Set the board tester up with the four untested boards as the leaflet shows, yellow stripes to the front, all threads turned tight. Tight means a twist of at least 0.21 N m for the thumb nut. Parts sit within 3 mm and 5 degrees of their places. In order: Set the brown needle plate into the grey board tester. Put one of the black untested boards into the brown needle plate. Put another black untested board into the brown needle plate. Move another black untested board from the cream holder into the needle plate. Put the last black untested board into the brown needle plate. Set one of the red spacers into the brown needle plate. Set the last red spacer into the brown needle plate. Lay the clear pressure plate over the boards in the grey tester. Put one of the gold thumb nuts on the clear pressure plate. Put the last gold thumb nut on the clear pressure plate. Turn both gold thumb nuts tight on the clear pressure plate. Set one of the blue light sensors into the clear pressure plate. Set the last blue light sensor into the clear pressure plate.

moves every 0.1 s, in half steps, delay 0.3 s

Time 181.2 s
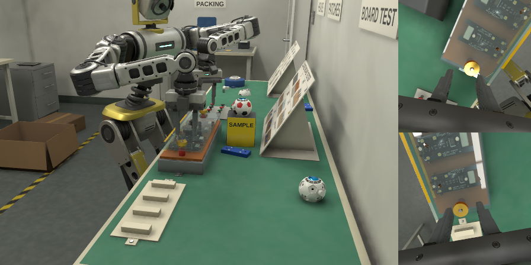C520 R491591515500600501598500480054e420552517 L508590601500600500400500494049e552524656

R602520571506522498500 L604488571492464498500e501504628
R598520567504522496500 L604490571494464498500e491510618
R579526554504518496500 L602494571494466496500e483516608
R557532537504512498500 L606496571494466496500
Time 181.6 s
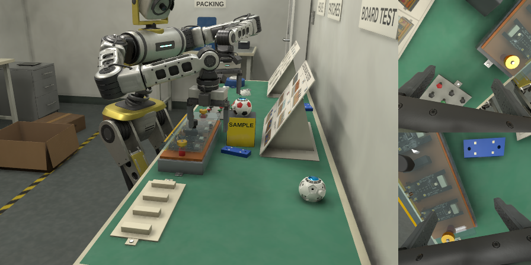C520 R509593527501600505594500466110e438555520 L528585615501600495404500471110e557523683

R535540525502508498500 L614498577494462494500
R522546515502506498500 L622500583494458494500
R510542506 L616500579494460494500
R502532502 L608500573494464494500
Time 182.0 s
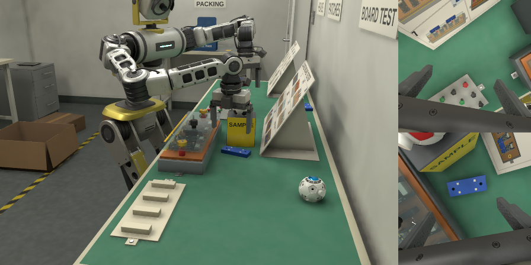C520 R526598539504600508588501453109e454558526 L551584631505599490416499446110e553527708

R500516500 L606502571496466492500e479510535
R500504498 L604508571496464492500e483504526
L602520571496464492500
L602530569496466492500
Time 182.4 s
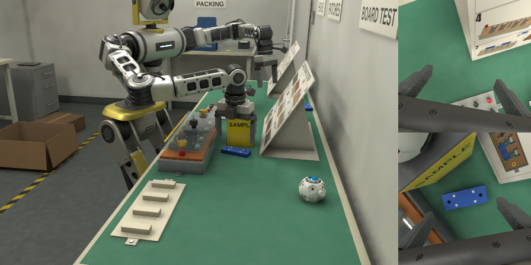C520 R529607541504599509587501451109e456562528 L577584648512599488435499424110e547532723

L600538567498466492500
L598544567498464492500
L596548564498464492500
L592548562498468492500
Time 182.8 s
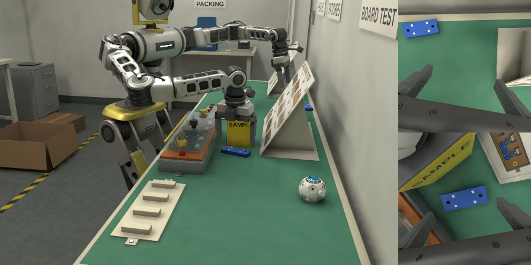C520 R529608541505599509587500451109e456562528 L599588665521597490458499409110e544534727

L579548552500472494500
L561548538500478496500
L537540521500488498500
L518530508500494498500
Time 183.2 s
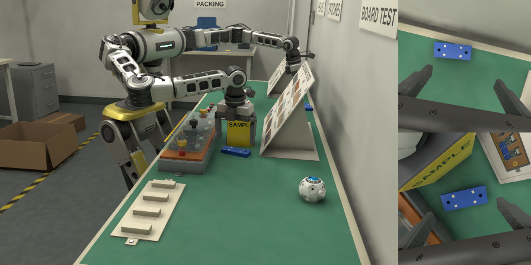C520 R529608541505599509587500451109e456562528 L620598680527596495483500401110e547537724

L506516500
hold
hold
L500500498
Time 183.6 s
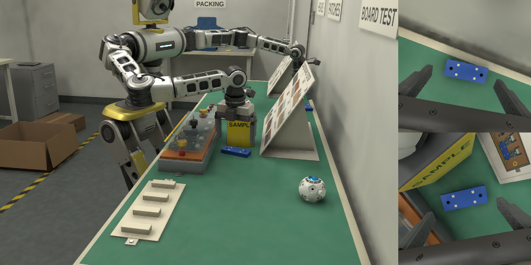C520 R529608541505599509587500451109e456562528 L630607687529596498495500400110e550540719

R500504502
R500530504
R502556504
R504554504
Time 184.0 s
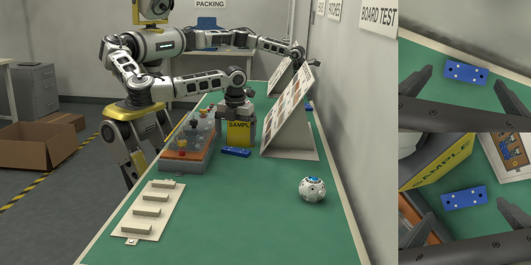C520 R529608541505599509587500451109e456562528 L630607686530595499495500400110e550540718

R502536504
R500518502
hold
hold
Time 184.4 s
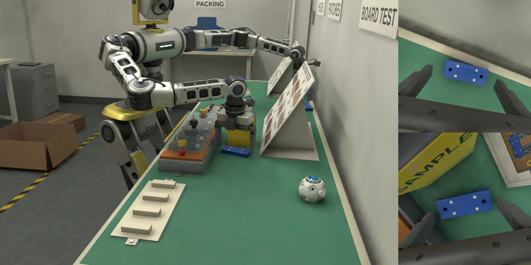C520 R530617542504600509587501451109e456566530 L630607686530595499495500400110e550540718

R500500500500500500479
hold
hold
hold
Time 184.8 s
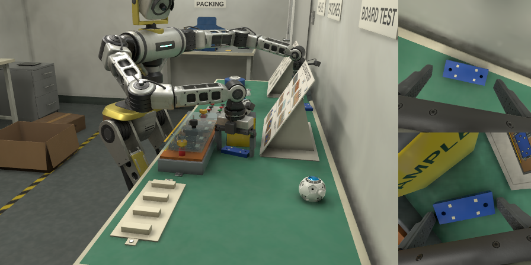C520 R530619542505599509587500451109e456567530 L630607686530595498495500400110e550540718

hold
R500500500500500500493
R500500500500500500504
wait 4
R500478500
R498454500500496500500
R492432500500484500500
R484420498500470500500
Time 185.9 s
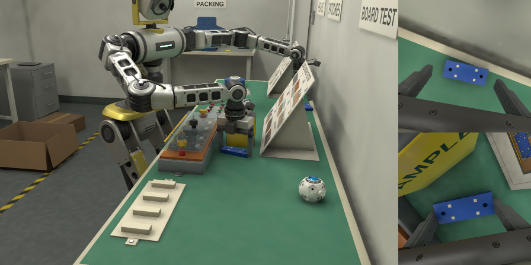C520 R530619542505599509587500451095e456567530 L630607686530595498495500400110e550540718

R476418495500456500500
R470422495500446500500
R462420495500432500500e484456482
R454418495500422500500e475430475 Le502492496
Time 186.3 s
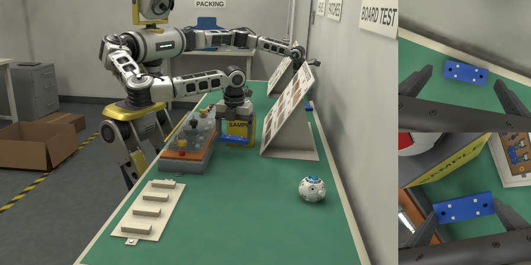C520 R528605542504600509593500462095e455561528 L630607686530595498495500400110e550540718

R442428493500418502500e461416473
R430446488500418502500e447428475
R418474486502418502500e435460476
R412498486502418502500e426488482
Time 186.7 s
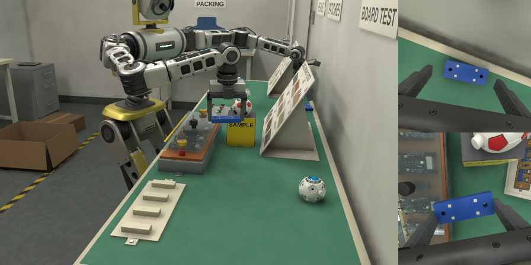C520 R520588541499600509599500512095e451550523 L630608686529596499495500400110e550539718

R418518488502424500500
R428532488500430500500
R438546488500434500500
R446552491500440502500
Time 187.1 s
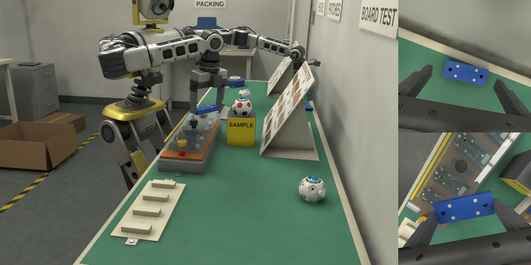C520 R502581538493600507573500568095e437540518 L630607686530595498495500400110e550539718

R460548493500458502500
R478536497500474500500
R490518498
hold
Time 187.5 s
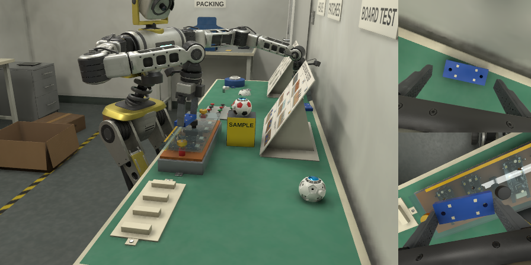C520 R487591535490599502527501596095e422544517 L630607686530595498495500400110e550539718

R500500500500500500500
hold
hold
R500502500
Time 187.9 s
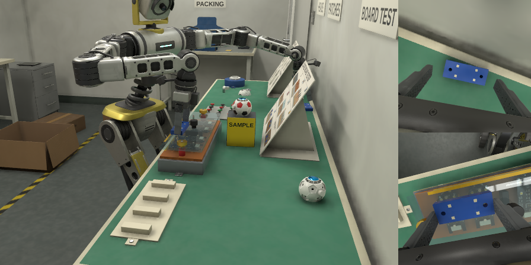C520 R485595535490599502520500598095e420545517 L630607686530595498495500400110e550539718

R500506500
R500510500
R498510500
R500510500
R500510500
R500508500
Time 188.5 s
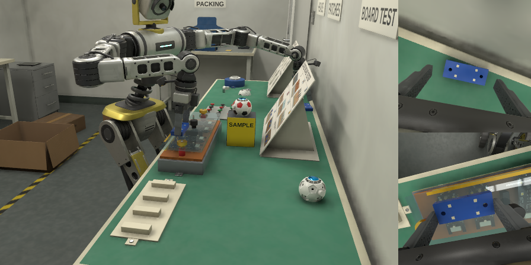C520 R485596535490599502520500598095e420545517 L630607686530595498495500400110e550539718

R500508500
R500510500
R500508500
R500504500
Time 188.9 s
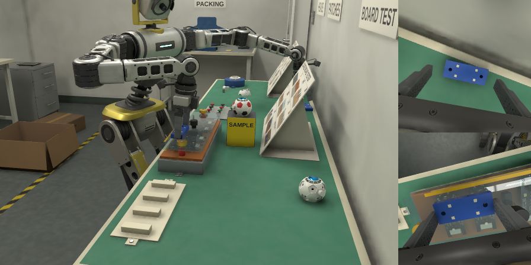C520 R485598535490599501520501598095e420546517 L630607686530595498495500400110e550539718

hold
hold
R500504500500500500511
hold
hold
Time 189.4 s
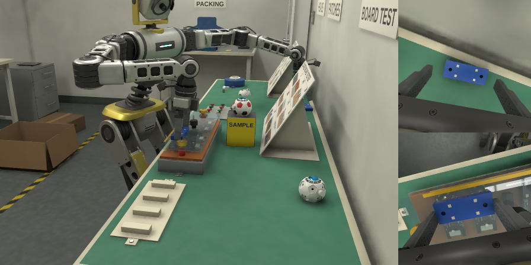C520 R485600535490600501520501598095e420546517 L630607686530595498495500400110e550539718

hold
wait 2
R500478498 L496520494500502500500
R500456494 L492538490
R499444476500500498500 L496544494500502500500
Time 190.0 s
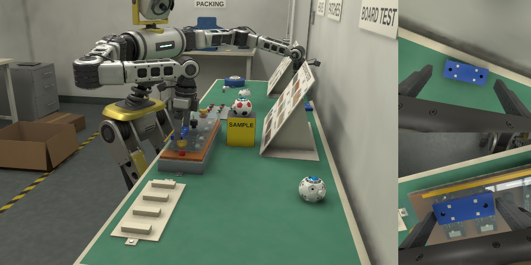C520 R485600535490600501520501598106e420547517 L630607686530595498495500400110e550539718

R499442456500500494500 L504538498
R500450436498500494500 L508530498
R500460420498500494500 L508522498500500500479
R498466406498500492500 L504512500
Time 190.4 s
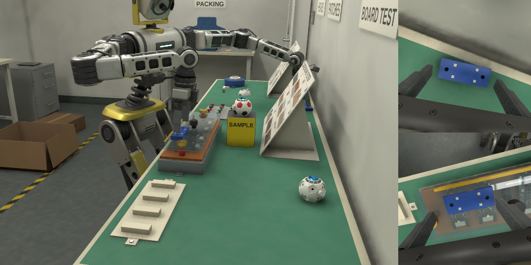C520 R485590531492600501520500598106e419544517 L629615685530596498494500400110e551541717

R497468398498500492500 L502504498
R498474412498500494500
R500482436498500496500
R501490466 L500502500500500500493
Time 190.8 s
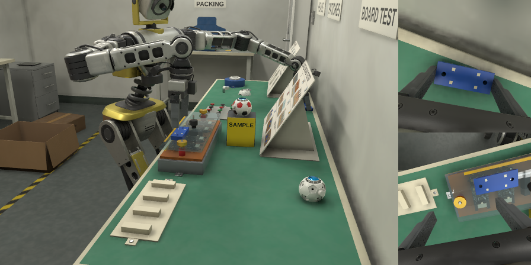C520 R485582512497600501520500598106e416541517 L630619685530596498494500400095e552543714

L500502500500500500504
hold
hold
hold
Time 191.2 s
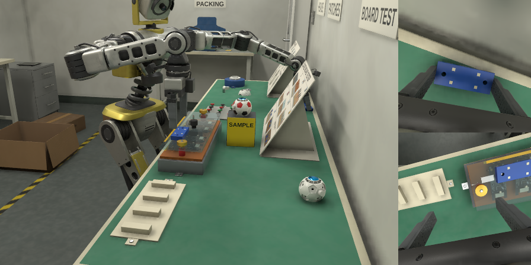C520 R484578501500600500520500598106e416540517 L630619685530596498494500400095e552543714

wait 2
L498480500
L494456498
L482438492
L462432483
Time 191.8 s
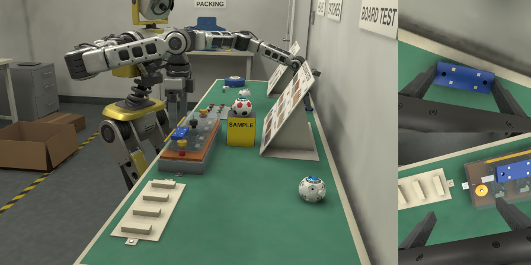C520 R484578501500600500520500598106e416540517 L630619685529596498493500400095e552543715

L439432472500502500500
L419436464
L405438458500502502500
L399440453500504502500
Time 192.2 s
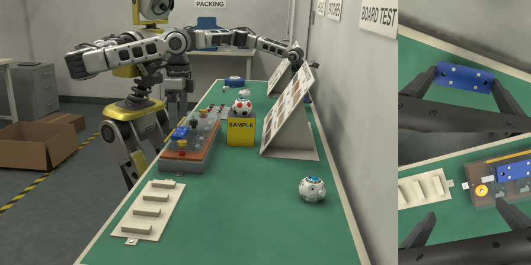C520 R484578501500600500520500598106e416540517 L626607683530595498494500400095e549539720

L399442453
L397444453500502502500
L397448449500502502500
L397456445500504502500
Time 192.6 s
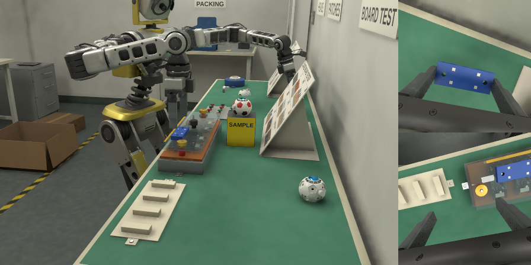C520 R484578501500600500520500598106e416540517 L606593673530595498491500400095e543536729

L398468439e512478482
L398480431500502502500e523472469
Re498494500 L398492425500502502500e533472449
L400500421500504502500e540472431
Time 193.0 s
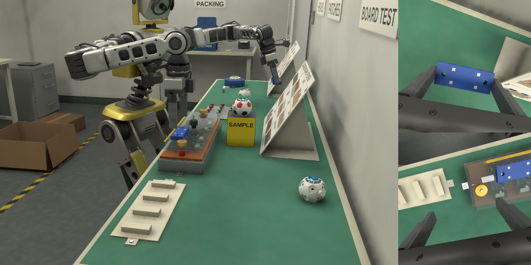C520 R484578501500600500520500598106e416540517 L584581662530595497489500401095e541535731

L400502421500504502500e540466417
L398502421
L398500421500504502500
L398500421
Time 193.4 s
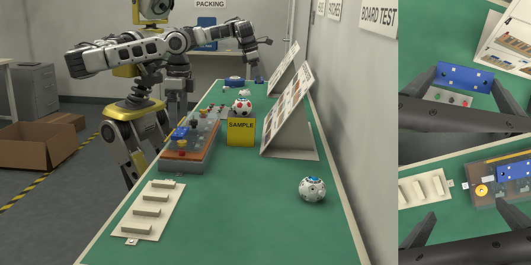C520 R484578501500600500520500598106e416539517 L562579646530595497487500401095e548528720

L400504419e512466360
L404508418500502502500e498470358
L410514412498504502500
L414520408498504502500
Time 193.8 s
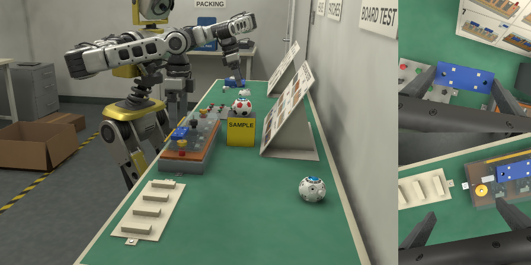C520 R484578501500600500520500598106e416539517 L539579629530595496485501401095e555521696

L418524406500504500500
L420526404
L420528402498502500500
L422530404498504502500
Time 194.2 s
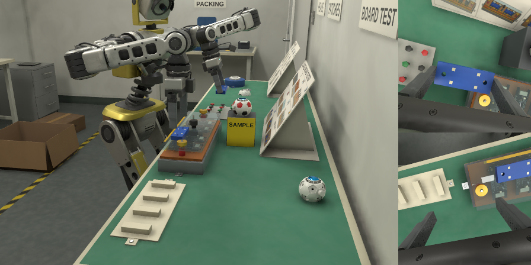C520 R484578501500600500520500598106e416539517 L520582610529596496483500401095e553517664

L432532412
L442532424
L459528447498502500500
L477522467
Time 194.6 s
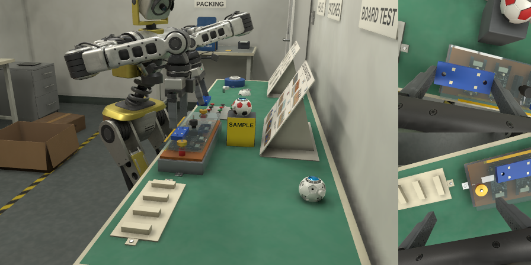C520 R484578501500600500520500598106e416539517 L502588589529595495481501402095e540520637

R500500500 L490514484
hold
hold
hold
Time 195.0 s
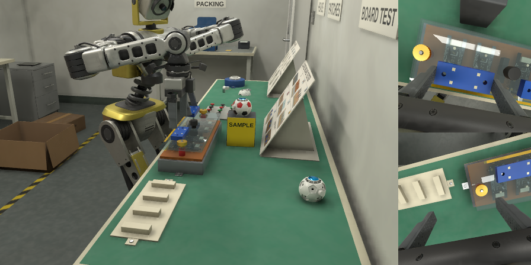C520 R484578501500600500520500598106e416539517 L493594577529595494480500402095e530525626

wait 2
L500504500
L500508500
L500508500
L500508500
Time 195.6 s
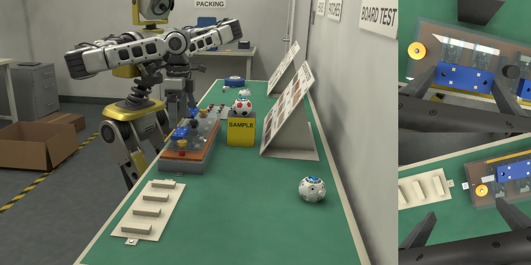C520 R484578501500600500520500598106e416539517 L492595576529596494480500402095e530526625

L498510502
L498510502
L500510500
L500510500
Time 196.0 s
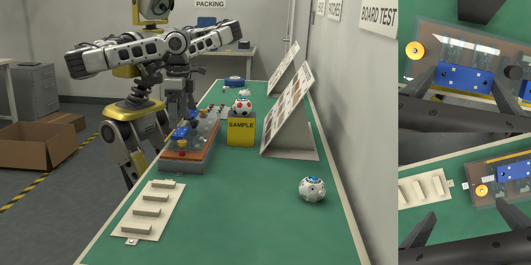C520 R484578501500600500520500598106e416539517 L492596577529595494480500402095e530526625

L500508500
L500508500
hold
hold
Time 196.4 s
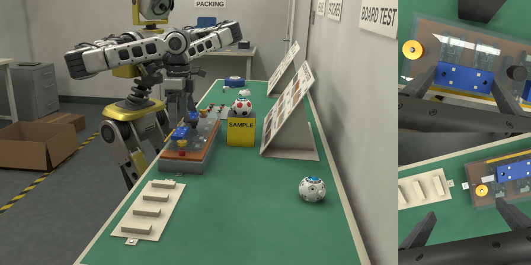C520 R484578501500600500520500598106e416539517 L492599577529596494480500402095e530527625

hold
L500500500500500500511
hold
hold
hold
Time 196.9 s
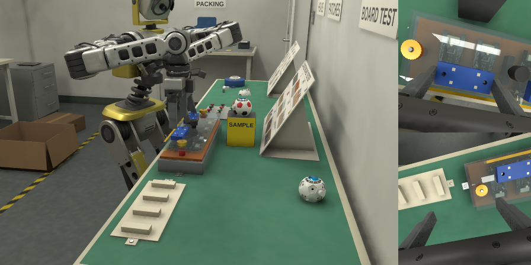C520 R484578501500600500520500598106e416539517 L492599577529596494480500402095e530528625

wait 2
L504480504500500502488
L510456510502500506476
L523440525504500516500
L535430539505500524490
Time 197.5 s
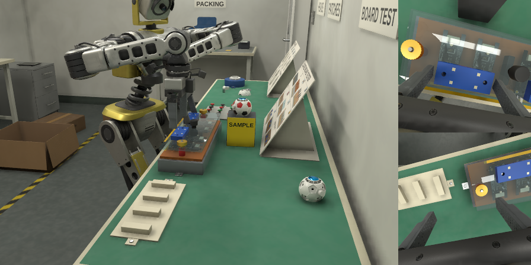C520 R484578501500600500520500598106e416539517 L492599577529596494480500402106e530528625

L547426551507500528490
L552430559507500530500
L549440553505500524500
L539456541504500514500
